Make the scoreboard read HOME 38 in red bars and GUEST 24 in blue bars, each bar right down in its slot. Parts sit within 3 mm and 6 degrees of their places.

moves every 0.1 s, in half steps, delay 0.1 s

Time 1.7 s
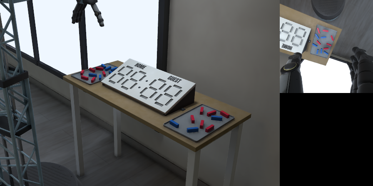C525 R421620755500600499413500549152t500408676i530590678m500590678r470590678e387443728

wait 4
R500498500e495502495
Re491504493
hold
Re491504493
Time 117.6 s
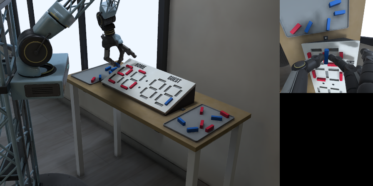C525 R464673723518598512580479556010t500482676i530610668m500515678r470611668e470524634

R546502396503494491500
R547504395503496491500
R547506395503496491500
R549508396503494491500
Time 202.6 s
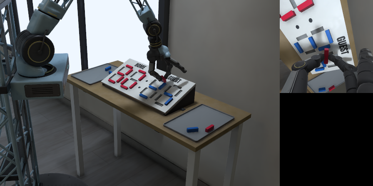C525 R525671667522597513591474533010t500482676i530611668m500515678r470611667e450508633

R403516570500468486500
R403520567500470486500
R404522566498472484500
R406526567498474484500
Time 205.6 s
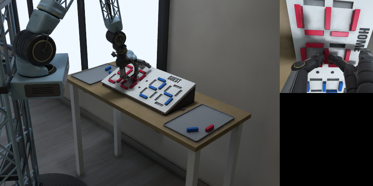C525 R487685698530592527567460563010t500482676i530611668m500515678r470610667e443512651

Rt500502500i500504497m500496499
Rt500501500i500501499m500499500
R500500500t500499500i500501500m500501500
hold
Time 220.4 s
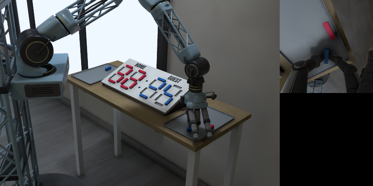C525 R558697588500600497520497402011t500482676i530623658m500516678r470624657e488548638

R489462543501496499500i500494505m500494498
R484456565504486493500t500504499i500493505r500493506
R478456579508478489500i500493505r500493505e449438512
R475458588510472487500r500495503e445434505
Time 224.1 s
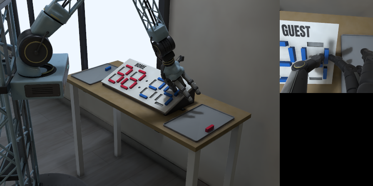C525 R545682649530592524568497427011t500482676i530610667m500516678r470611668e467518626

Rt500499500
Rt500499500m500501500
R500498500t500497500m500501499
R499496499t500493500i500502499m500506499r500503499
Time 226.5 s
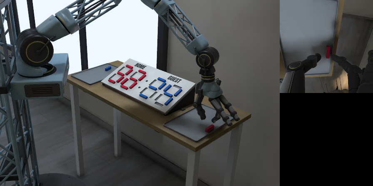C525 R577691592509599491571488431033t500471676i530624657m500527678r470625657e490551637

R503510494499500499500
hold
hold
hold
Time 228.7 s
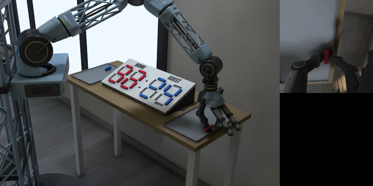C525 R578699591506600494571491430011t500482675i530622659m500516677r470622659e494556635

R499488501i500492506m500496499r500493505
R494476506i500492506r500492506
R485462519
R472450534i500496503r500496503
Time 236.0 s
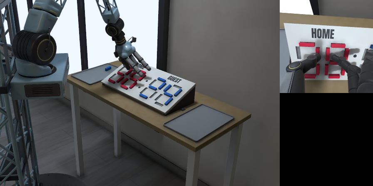C525 R485677711530593523567496426033t500471675i530622659m500527678r470624657e427509659

R490488510e414506553
R489486514e418508549
R490486513499498499500e434506536
R489490514497498500500e442510533
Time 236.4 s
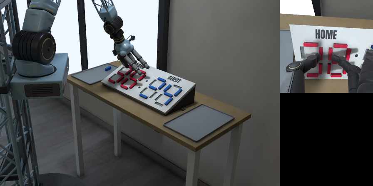C525 R483675713530593523568496426033t500471675i530622659m500527678r470624657e413510667

R485490521497498503500r500500499e437514536
R480490528497498503500e435516537
R479492527496498501500r500501499e441516532
R480492526494498503500e451514525
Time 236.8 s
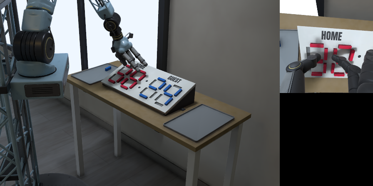C525 R479673718528594521569496428033t500471675i530622659m500527678r470624657e401513674

R480490528494496503500e459512519
R476488538494496503500e459512519
R461488563492494506500e451518527
R447486585489490509500e438532537
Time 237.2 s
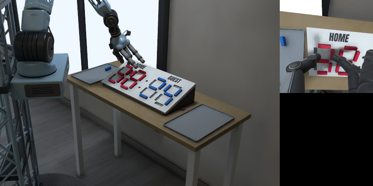C525 R474670726525595518571495430033t500471675i530622659m500527678r470625656e392515678

R440492598487488510500e434544547
R442496600487488510500e442550550
R444502600487488510500e459554550
R446510601486490511500
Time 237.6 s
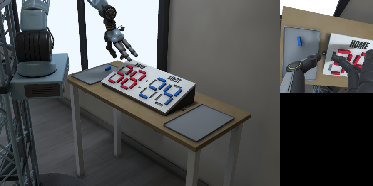C525 R462669747517598510577493437033t500471675i530622659m500527678r470625657e380525688

R446522598487490513500
R447532597489488511500
R451548590490488513500
R457562578492488511500
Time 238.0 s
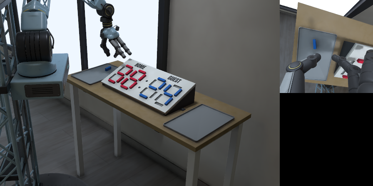C525 R452674764510599503581493442033t500471675i530622659m500527678r470625657e377535696

R469572557493490510500
R481570537496494507500e516562538
R492558517e513546527
R497544506501498504500e509530517
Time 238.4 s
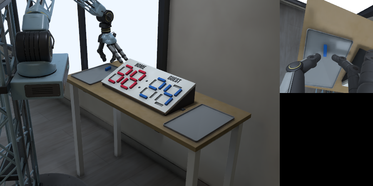C525 R446688775504600497585495447033t500471675i530622659m500527678r470625657e380550706

R500524500e507512507
R501512499e503504503
Re501498499
hold
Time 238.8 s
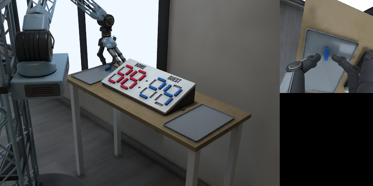C525 R446693775502600498585497448033t500471675i530622659m500527678r470625657e381554709

hold
hold
R499512499t500501500i500502498m500498500
R500526497t500504500m500496500
R500530497
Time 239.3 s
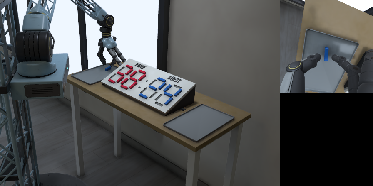C525 R446695775502600498585497448032t500471675i530622660m500526678r470625657e382555709

R500522497t500504500i500503497m500496500
R499512499t500504500m500496500
Rt500504500m500496500
Rt500504500m500496500
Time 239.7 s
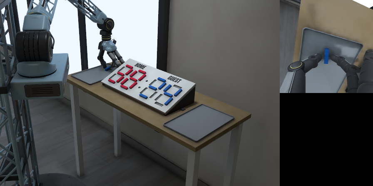C525 R445699775502600498585497448023t500475675i530621660m500522678r470625657e382557710

Rt500504500m500496500
Rt500504500m500496500
R501496499t500504500m500496500
R501488499t500504500m500496500
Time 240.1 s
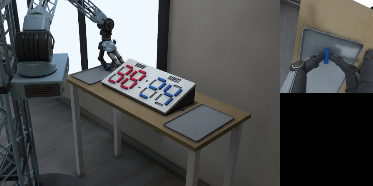C525 R445699775502600498585497448015t500479675i530621661m500518678r470625657e382557710

R500474497t500504500m500496500
R501454496t500501500m500497499r500499501
R503434491500500497500t500501499i500501499m500496498r500494505
R508414483501502499500t500503499i500499501m500494498r500493506
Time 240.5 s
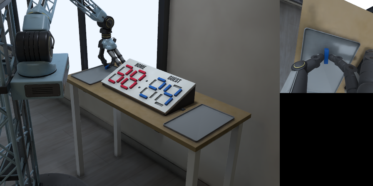C525 R446692774503600498585497448011t500481676i530621661m500516678r470625657e381551707

R512402470503504497500i500498502r500493506
R524402453504506496500i500498501r500492506e483426452
R529414439506506494500
R536432423504506493500
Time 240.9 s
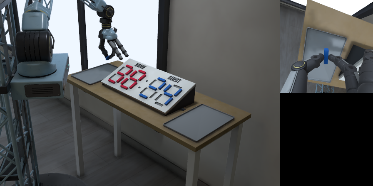C525 R449673767505600501584496445010t500481676i530617663m500515678r470615665e379536697

R544446412503508494500i500495504r500497502
R547464403504508496500
R549478402506508494500i500494504r500498502
R549490399506508494500i500498501e517456457
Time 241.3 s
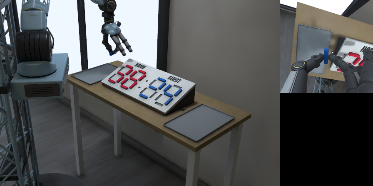C525 R458663749509599505580495441010t500481676i530613666m500515678r470612667e381523686

R549498399506506494500
R549506399504506496500i500499500r500501499
R550512398506508494500
R549516399504508493500
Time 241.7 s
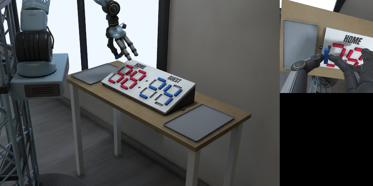C525 R467663731513599508578495437010t500481676i530611667m500515678r470611668e386517680

R549520399506508494500r500499500
R550524401506508494500
R550528401506508494500e563484470
R547530403506506494500e555494481
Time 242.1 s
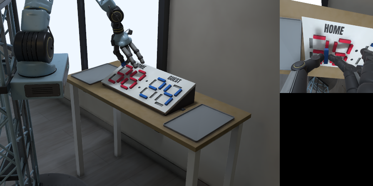C525 R477667711517598512574495433010t500481676i530610668m500515678r470611667e398510671

R547532406507506496500e558500487
R544530412506506497500e559502488
R542528420504506496500e556506491
R537530425504506496500e550514501
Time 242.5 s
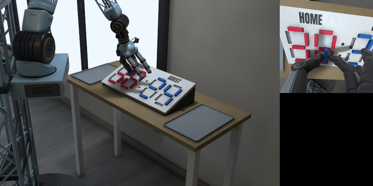C525 R488674690521597516570496429010t500481676i530610668m500515678r470611667e414510667

R539534426504506496500e551522508
R542536426504504496500e557526508
R538534436e558524504
R532530450
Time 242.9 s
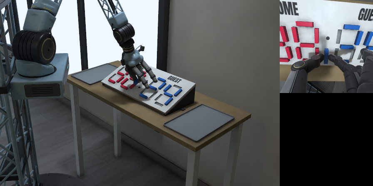C525 R496681675524595518568496427010t500481676i530610668m500515678r470611667e425515668

R522522472
R513518487500500500500
hold
hold
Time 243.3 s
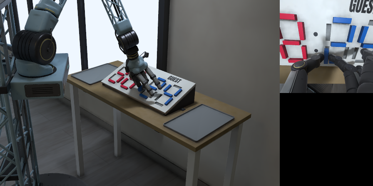C525 R500686670524595518568497427010t500481676i530610668m500515678r470611667e430518671

hold
hold
hold
R503504500
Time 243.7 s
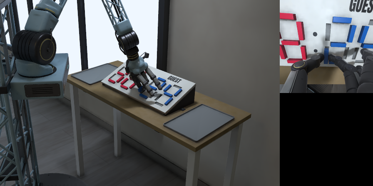C525 R500686670524595518568497427010t500481676i530610668m500515678r470611667e429518671

R507510501499500501500
R507512501
R506508503
R503502503501500499500
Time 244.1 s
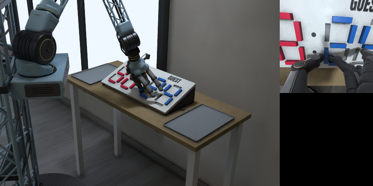C525 R501688670524596517568497427010t500481676i530610668m500515678r470611667e431520672

R503502503503500497500
R500506500507500493500
R497508500511500489500
R499506499508500489500
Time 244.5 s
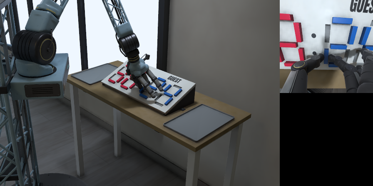C525 R501689671528594522568497426010t500482676i530610668m500515678r470611667e430523676

hold
hold
hold
R500500500t500502499m500498499
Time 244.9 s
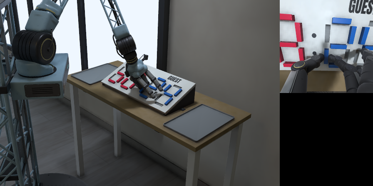C525 R501689671530592523568496427010t500482676i530610668m500515678r470611667e428524678

Rt500501500m500499500
Rt500499500m500501500
hold
Rt500498500m500501500
Rt500498500m500501500
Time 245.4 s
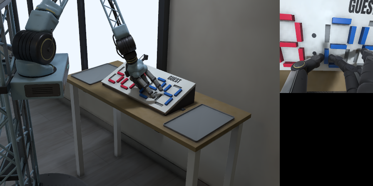C525 R501689671530592523568496426012t500481676i530610668m500517679r470611667e428524678

R499498499t500493500i500501499m500505499r500501499
R499494499t500489500i500508495m500509499r500507495
R499488496t500487500i500510493m500511500r500510493
R497482494t500488500i500511492m500512500r500509493
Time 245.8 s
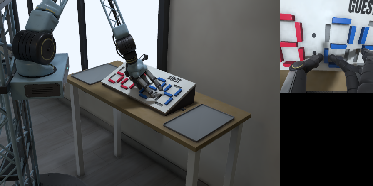C525 R501688670530592523568496426025t500474676i530614665m500523678r470614665e428523677

R497470494t500489500i500508494m500512500r500508494
R501458496t500489500m500512500
R514444497t500491500i500503498m500509500
R524436501r500501499
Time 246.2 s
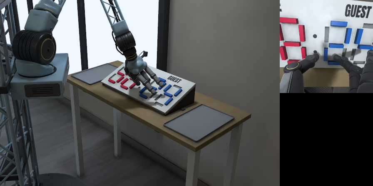C525 R501681669530592523568496426052t500461676i530624658m500537678r470624657e426515668

R531432503t500497500
R534434503
R528444503i500502498
R523454503
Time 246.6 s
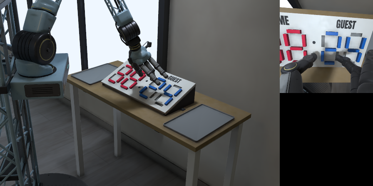C525 R507668670530592523568496426059t500458676i530623659m500540678r470625657e424505654

R513468501
R510478501
R504488501
hold
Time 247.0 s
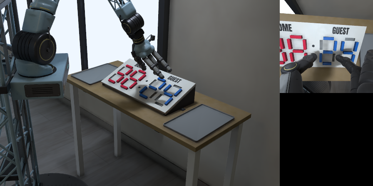C525 R510662670530593523568496426059t500458676i530623659m500540678r470625657e422503652

hold
hold
hold
hold
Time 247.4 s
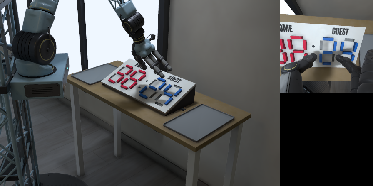C525 R510661671530593523568496426059t500458676i530623659m500540678r470625657e422503652

hold
hold
hold
hold
